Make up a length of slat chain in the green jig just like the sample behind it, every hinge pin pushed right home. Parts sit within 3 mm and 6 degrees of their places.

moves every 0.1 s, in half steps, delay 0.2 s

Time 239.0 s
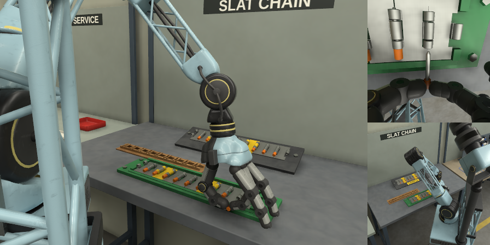C516 R532594394513597482582479447003t500484659i530594676m500510660r470596676e446443429

hold
hold
R500498503
R502500504
R504500508
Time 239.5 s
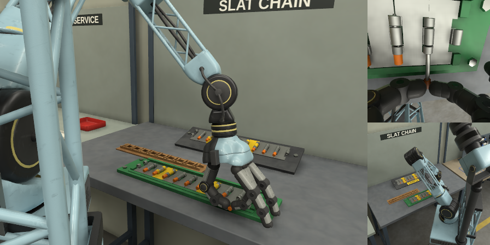C516 R533594396513597482582479447003t500484659i530594676m500510660r470596676e446444429

R507500510
R508500513
R508500513
R506500512
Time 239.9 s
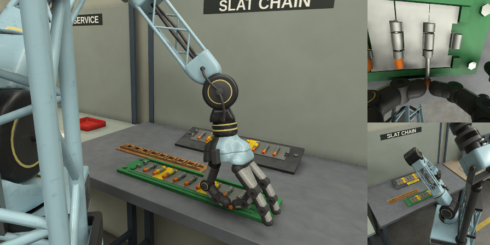C516 R534594397513597482582479447003t500484659i530594676m500510660r470596676e446444430

R504500508
R502500504
hold
hold
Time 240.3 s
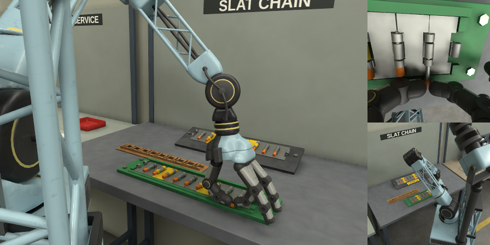C516 R535594399513597482582479447003t500484659i530594676m500510660r470596676e446446431

Rt500513491m500483489
Rt500505497m500494497
Rt500499500m500500501
Rm500501500
Rt500498500
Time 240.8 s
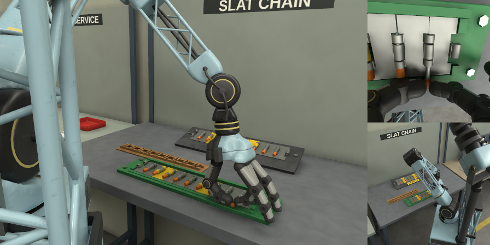C516 R535594400513597482582479447003t500484659i530594676m500510660r470596676e446446431

Rt500498500m500502499
Rt500496500i500502499m500504500r500502499
Ri500514493m500505500r500515492
Rt500498499i500517491r500517490
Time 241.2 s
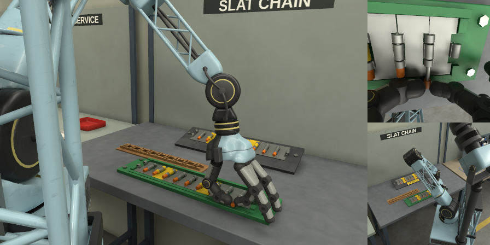C516 R535594400513597482582479447006t500483659i530594676m500512660r470596676e446446431

Rt500499500i500515491r500515491
Ri500511493r500509493
Ri500511493m500501500r500509493
R498500499t500501500i500509493r500509493
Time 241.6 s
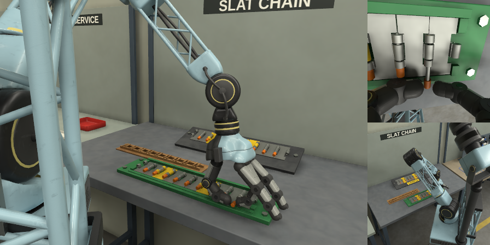C516 R535594400513597482582479447012t500480658i530610667m500516660r470612667e446446431

R494500488i500507495
R489500477r500504497
R495498472i500503498r500502498
R501500474i500501499r500502498
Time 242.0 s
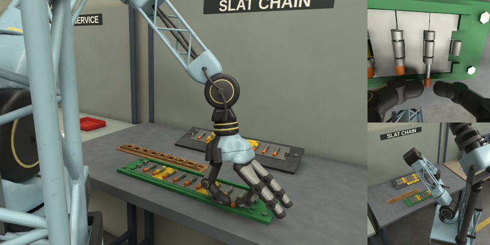C516 R534594398513597482582479447012t500481658i530622660m500517660r470622660e446445431

R511500481i500501499
R517498490i500502498r500502498
R520498507
R519500521
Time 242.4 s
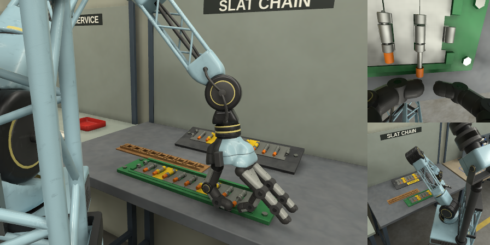C516 R535594393513597482582479447012t500481658i530623658m500517660r470624658e449443428

R515500523
R513500519
R510500514e496514517
R506500512e495512514
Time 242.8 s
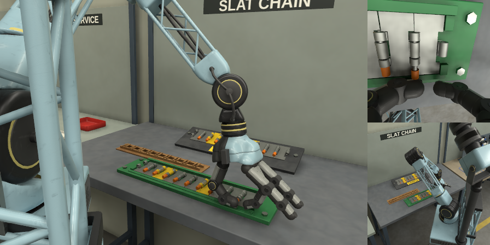C516 R539594397513597482582479447012t500481658i530625657m500517660r470624657e450445430

R503500507e498506506
hold
hold
hold
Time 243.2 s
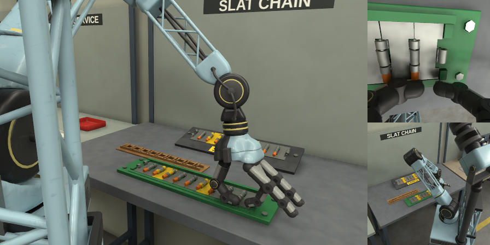C516 R540594399513597482582479447012t500481658i530625657m500517660r470624657e449448433

R498498499t500496500m500503500
R496492495t500491500m500507500
R496478495t500486500m500510500
R497462498t500487500m500512500
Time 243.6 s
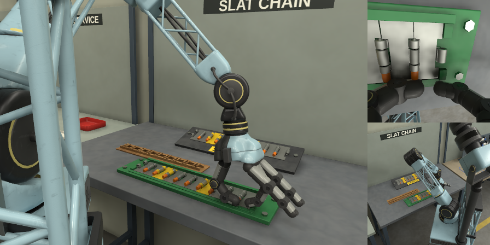C516 R540594398513597482583479447014t500480658i530625657m500518660r470624657e449447432

R498438506t500488501m500512500
R494418515t500490504m500512504
R486408530503500502500t500489510m500512510
R480406545507500505500t500488514m500508512
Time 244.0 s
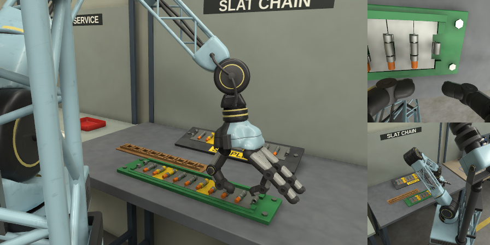C516 R539583399513598482582479447041t500466658i530625657m500531660r470624657e444443429

R478410558510498507500t500488514m500506511
R474414567511498508500t500488510m500511509e453468459
R472422571513498509500t500489505m500513506e459472461
R472428571513498509500t500489501m500514503
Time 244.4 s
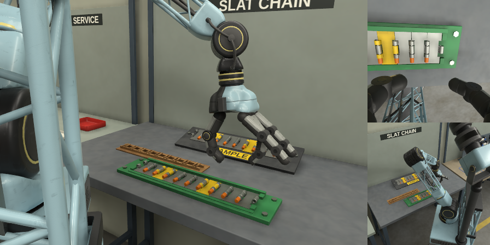C516 R535564409510599488583485447067t500452673i530625657m500543674r470624657e431435421

R476438561510498507500t500489500m500513501
R480450552507500505500t500489499m500512500
R485466538505500503500t500489499m500512500
R491478526t500489500m500512500
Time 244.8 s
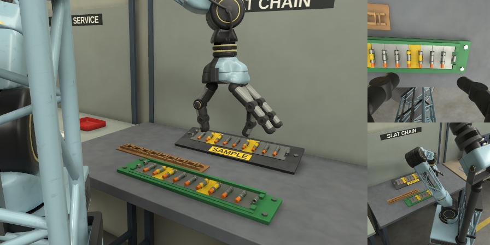C516 R529549423506600496585493447097t500438676i530625657m500559678r470624657e423430413

R497490510t500487500m500512500
Rt500489500m500512500
Rt500488500m500512500
Rt500490500m500511499
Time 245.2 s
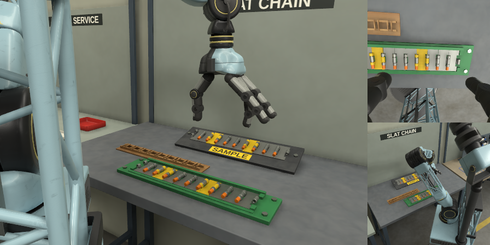C516 R527545428505600497585494447124t500426676i530625657m500573678r470624657e420429411

Rt500489501m500511500
Rt500490500m500508500
hold
Rt500496499
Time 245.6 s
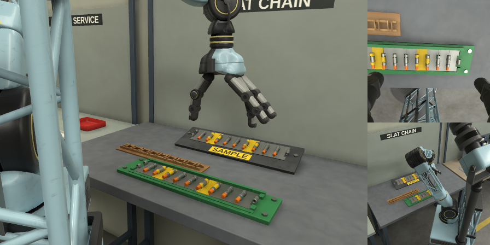C516 R527546428505600497585495447152t500413677i530625657m500588678r470624657e421429411

hold
hold
hold
hold
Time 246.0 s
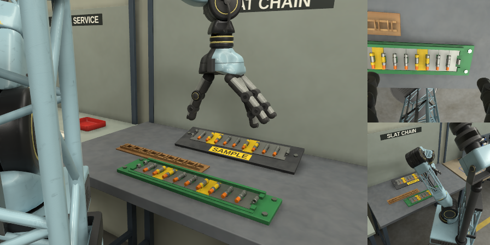C516 R527546428505600497585495447152t500408676i530625657m500591678r470624657e421429411

hold
hold
hold
hold
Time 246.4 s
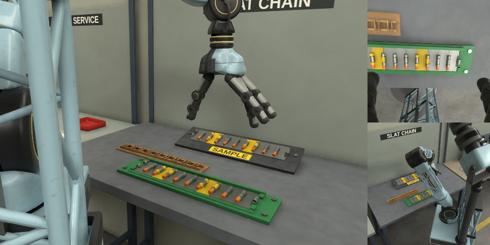C516 R527546428505600497585495447152t500407676i530625657m500591678r470624657e421429411

hold
hold
hold
hold
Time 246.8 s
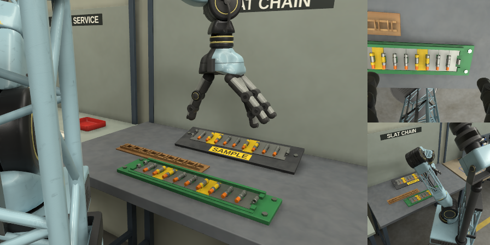C516 R527546428505600497585495447152t500407676i530625657m500591678r470624657e421429411

done
